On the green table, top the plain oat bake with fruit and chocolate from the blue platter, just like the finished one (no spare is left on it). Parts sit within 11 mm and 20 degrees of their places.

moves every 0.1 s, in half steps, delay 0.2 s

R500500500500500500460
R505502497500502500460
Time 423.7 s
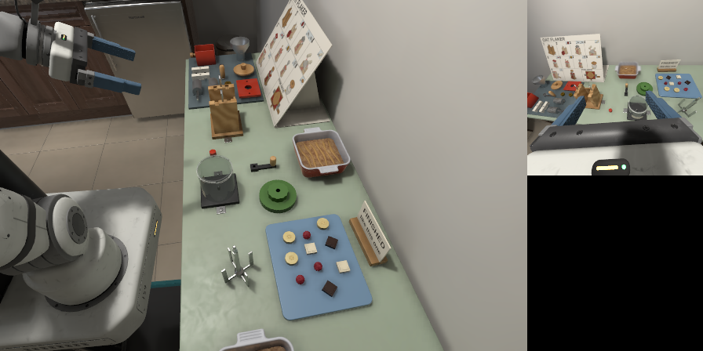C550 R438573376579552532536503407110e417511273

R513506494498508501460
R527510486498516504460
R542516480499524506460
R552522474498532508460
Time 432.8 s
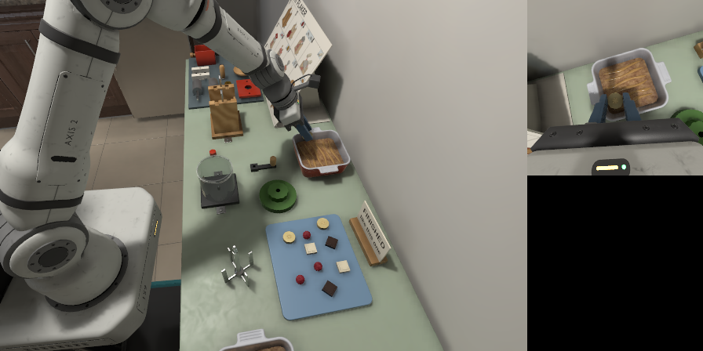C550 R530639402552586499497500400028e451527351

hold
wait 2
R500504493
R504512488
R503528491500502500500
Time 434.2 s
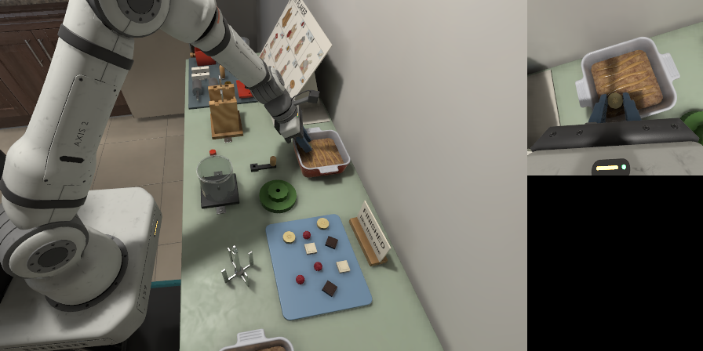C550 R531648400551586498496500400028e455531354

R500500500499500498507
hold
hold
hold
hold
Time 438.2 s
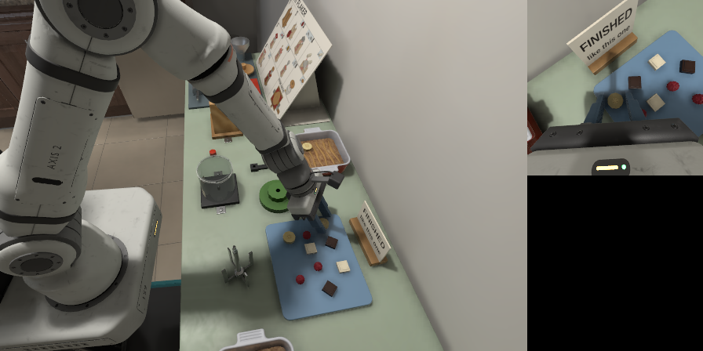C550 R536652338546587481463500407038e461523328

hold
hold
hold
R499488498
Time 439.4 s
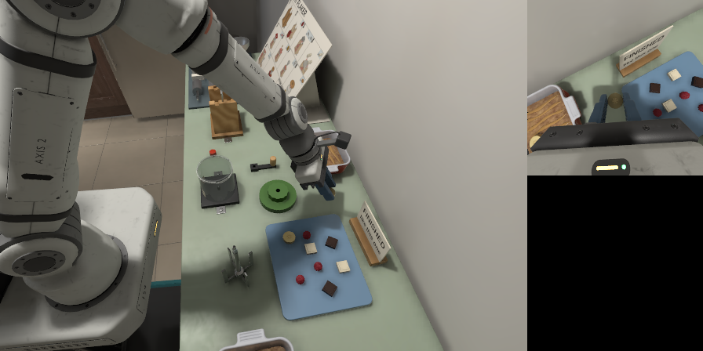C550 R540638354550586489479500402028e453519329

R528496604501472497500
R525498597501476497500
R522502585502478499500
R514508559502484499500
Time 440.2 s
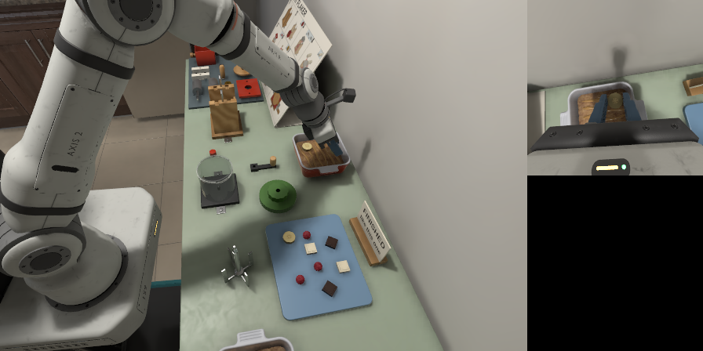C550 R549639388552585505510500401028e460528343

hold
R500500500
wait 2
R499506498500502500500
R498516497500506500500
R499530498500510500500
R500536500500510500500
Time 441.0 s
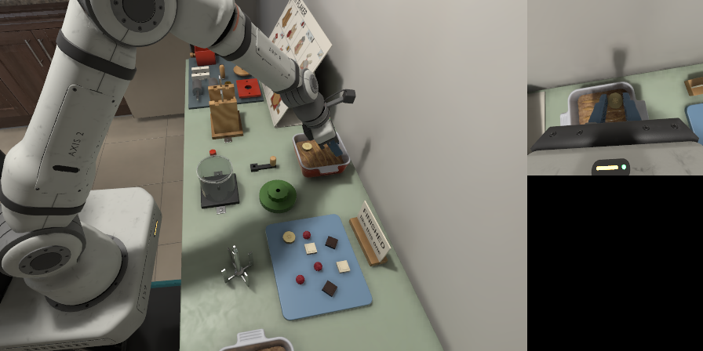C550 R549640388552585505509500400028e460528344

R500530500
R500522500500502500500
R500510500
R500504500
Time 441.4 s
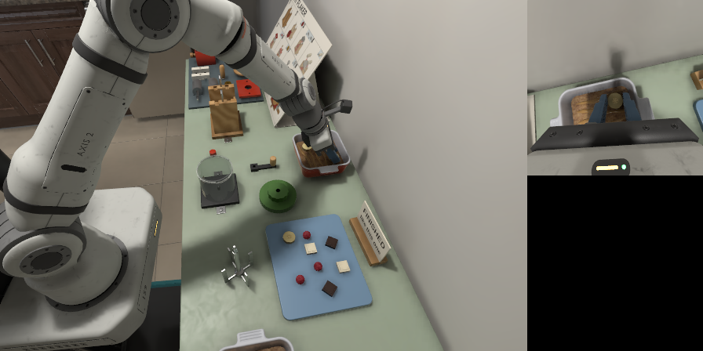C550 R549648388552585502503500400028e463532347

hold
hold
hold
R500500500500500500507
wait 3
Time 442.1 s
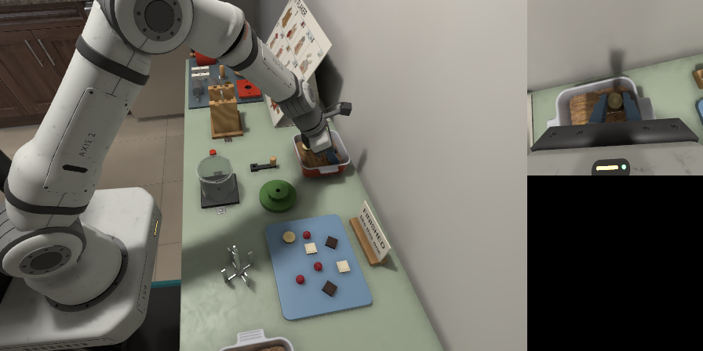C550 R549648388552585502503500400028e463533347

hold
hold
R500488500
R498474497
R494454487500504500500
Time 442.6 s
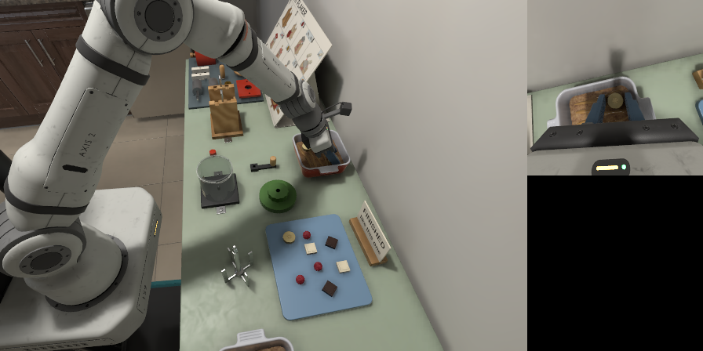C550 R549648388552585502503500400035e463532347

R486444473500510500492
R474460440501518502500
R463482414499526503500
R460498399499530503500
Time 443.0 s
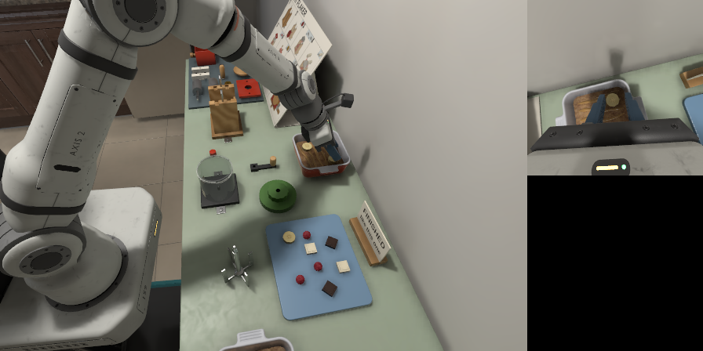C550 R547639383552585499498500400035e457526341

R458508400499532503500
R457512399499532503500
R457512399499532503500
R457512399501534502500
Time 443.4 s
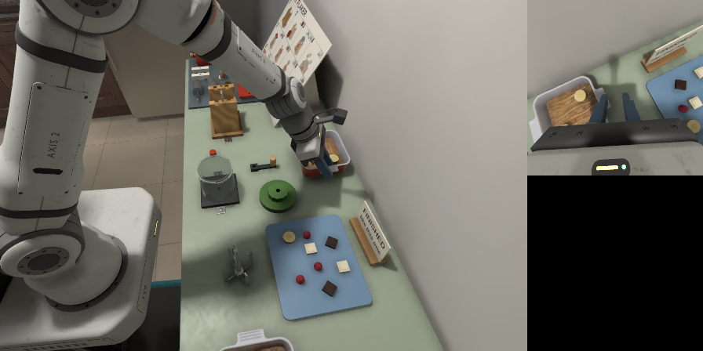C550 R538638362549586488476500403027e453520334

R459514402501534502500
R462516410499532503500
R467518421499530503500
R478516447498522501500
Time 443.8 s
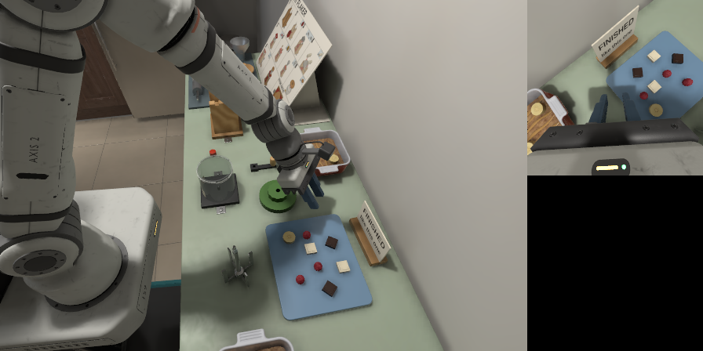C550 R530641343545587478455501411027e450517328

R488514472500512500500
R495510489
R497504495
hold
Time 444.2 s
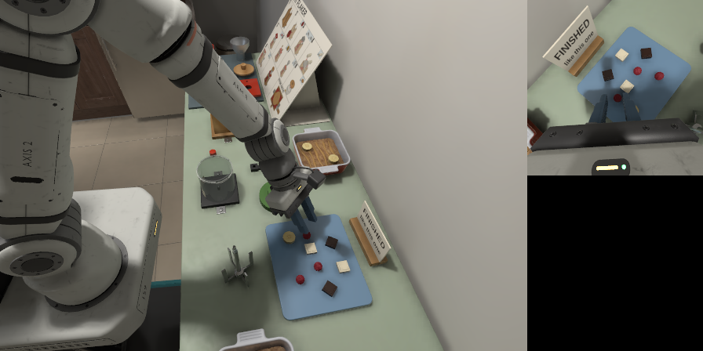C550 R524644330540587471441500419027e451517325

R500500500
hold
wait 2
R502502499500502500500
R503504498500506500500
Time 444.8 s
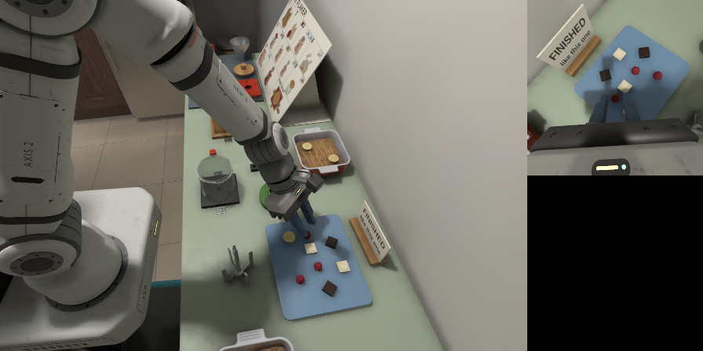C550 R524645330540587471441500419027e451517325

R505510497498512501500
R503516498498516501500
R502522499500516500500
R502526499500514500500
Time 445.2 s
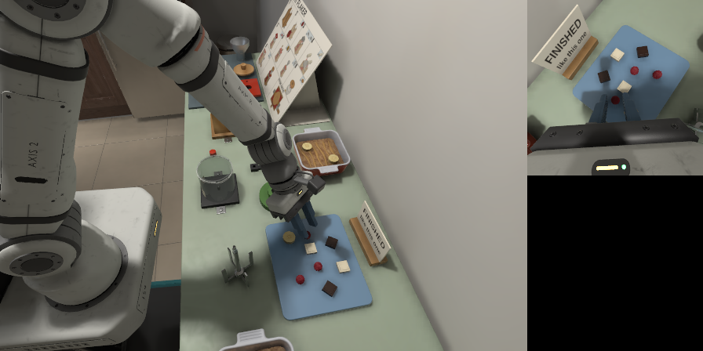C550 R525646329538587468436499423027e453518326

R499524498500508500500
R500518500
hold
R500504500
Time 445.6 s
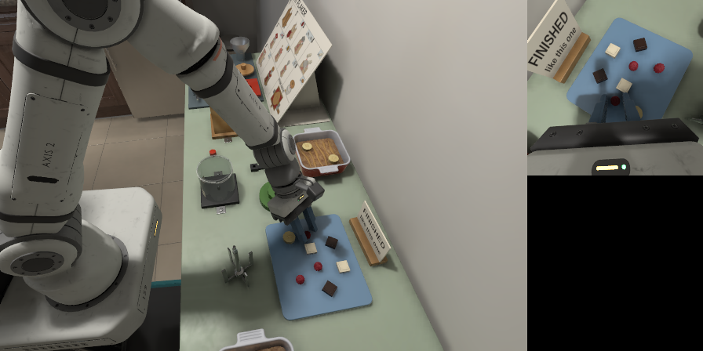C550 R525652329535587465430500429027e458521328

hold
R500500500500500500491
hold
hold
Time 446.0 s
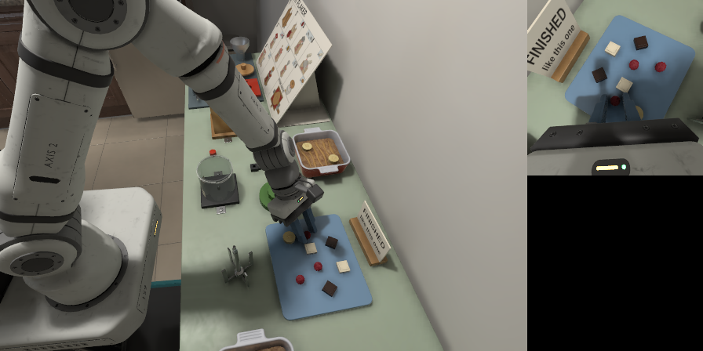C550 R525653329535587465430500428025e459522329

hold
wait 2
R499488498
R499472503500498500500
R500452517500490500500
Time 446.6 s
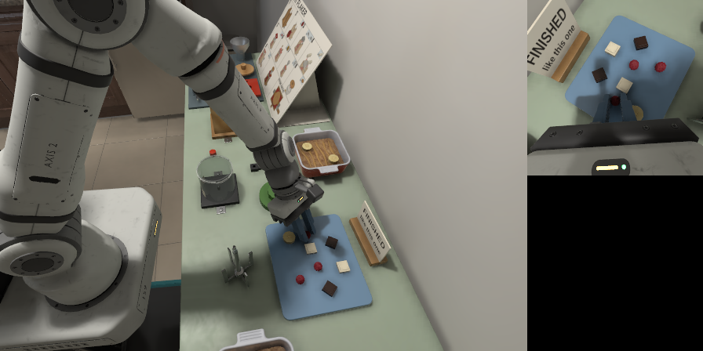C550 R525652329535587465430500428018e459522329

R502440538500480500500
R504448563500472500500
R507466580499466498500
R509482591499462498500
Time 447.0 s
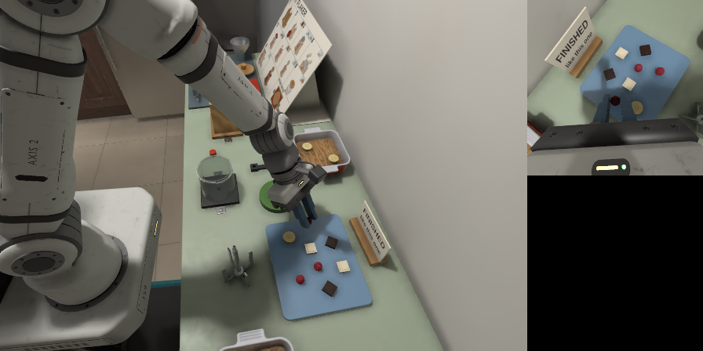C550 R525641337539587470440500420018e450517328

R507492595500462500500
R508496596500464500500
R509496598499464498500
R509494601501462497500
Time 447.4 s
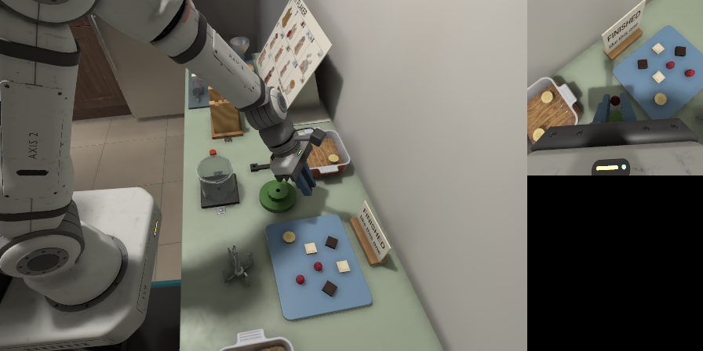C550 R527638357546587482465499406018e448517333

R507496602502462499500
R508496604502462499500
R509496605502462499500
R509500601500466500500
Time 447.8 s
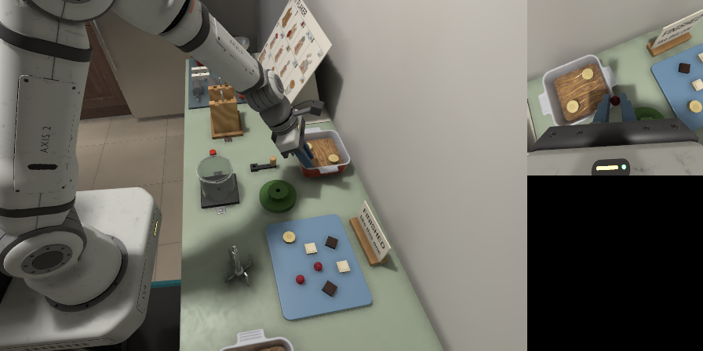C550 R529637377550586494489499401018e448519338

R507504588500470500500
R505508560502480499500
R503510532502488499500
R500506514
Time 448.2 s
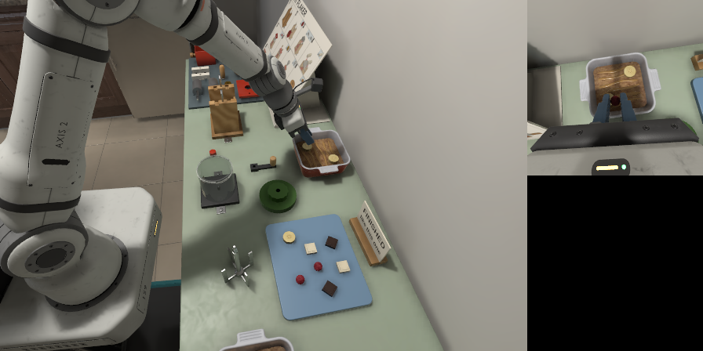C550 R531638397550586506513499401018e450523346

hold
R500500500
R500500500
hold
hold
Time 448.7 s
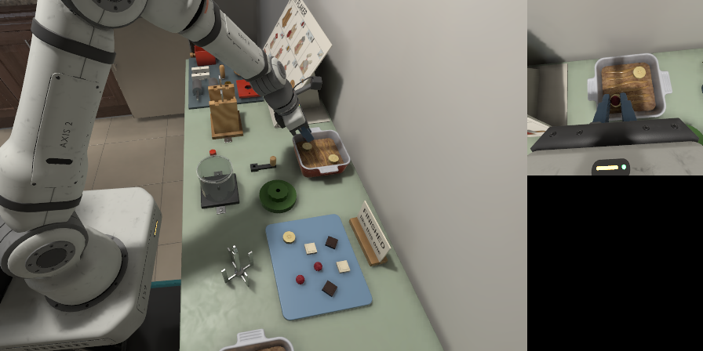C550 R531639400550586508516500401018e451525348

hold
R497504499
R496512501
R497520502
R498526501
R500522500
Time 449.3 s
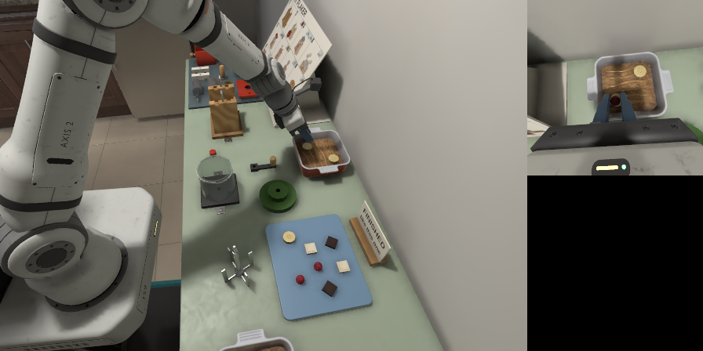C550 R530641400551586508516500401018e452526349

R500514500
R500506500
R499504498
hold
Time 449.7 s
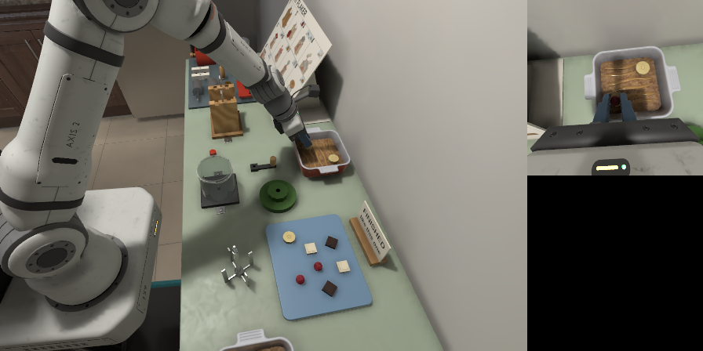C550 R530645401550586508516500401018e453527350

hold
hold
R501498502500500500506
hold
R500500500
